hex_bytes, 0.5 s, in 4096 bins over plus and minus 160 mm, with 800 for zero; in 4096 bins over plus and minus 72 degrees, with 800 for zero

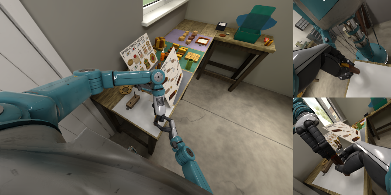R 63 580 267, -85 19 50, 50 -1 86, 17, tips 16 29 124, 24 61 126, 6 61 125. L 58 528 266, -1 100 -1, -29 1 96, 13, tips 17 -30 124, 24 -57 126, 7 -59 126. Base. Head 25 53. Camera 668, 0 80 60, 100 0 0

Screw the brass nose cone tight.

804801802800800800F8A8008008008008008008008008008168018078057F8A57FFF7F080C8028008008007FA7F47F9800800800800800
